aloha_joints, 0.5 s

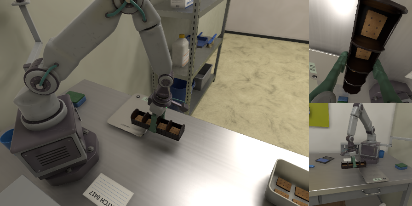R joints 14 50 115 16 24 24, 347 -63 82, -11 14 -98, -80 -59 0, 57. Camera 146 -522 594, 30 71 -64, 91 -42 -4
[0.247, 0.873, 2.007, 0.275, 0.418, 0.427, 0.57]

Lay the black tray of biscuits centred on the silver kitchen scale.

[-0.068, 0.848, 2.201, 0.677, 0.251, 0.342, 0.55]
